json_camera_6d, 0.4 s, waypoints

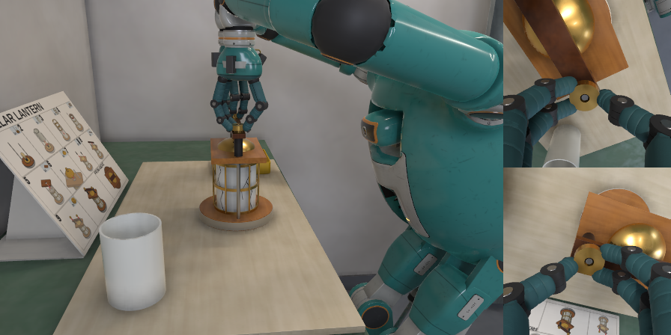R -46 -130 902, -1 95 31, 45 29 -85, 15, tips 0 -16 144, 12 19 146, -12 12 145. L -25 -87 772, -1 95 32, 91 14 -38, 16, tips 0 17 144, 12 -17 146, -12 -16 145. Base. Camera 403, 1 -95 -31
{"right": {"position": [-0.046, -0.130, 0.902], "rotation": [0.894, -0.129, 0.429, 0.447, 0.285, -0.848], "gripper": 0.015, "thumb": [0.000, -0.016, 0.144], "index": [0.012, 0.019, 0.146], "middle": [-0.012, 0.012, 0.145]}, "left": {"position": [-0.025, -0.087, 0.772], "rotation": [0.403, -0.289, 0.868, 0.915, 0.137, -0.379], "gripper": 0.016, "thumb": [0.000, 0.017, 0.144], "index": [0.012, -0.017, 0.146], "middle": [-0.012, -0.016, 0.145]}, "base": [0.000, 0.000, 0.000]}

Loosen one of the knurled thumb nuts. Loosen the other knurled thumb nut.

{"right": {"position": [-0.043, -0.131, 0.902], "rotation": [0.692, -0.224, 0.686, 0.722, 0.224, -0.655], "gripper": 0.000, "thumb": [0.000, 0.020, 0.120], "index": [0.012, -0.017, 0.127], "middle": [-0.012, -0.008, 0.135]}, "left": {"position": [-0.025, -0.089, 0.774], "rotation": [0.073, -0.316, 0.946, 0.997, 0.033, -0.066], "gripper": 0.001, "thumb": [0.000, -0.019, 0.120], "index": [0.012, 0.014, 0.130], "middle": [-0.012, 0.013, 0.131]}, "base": [0.000, 0.000, 0.000]}
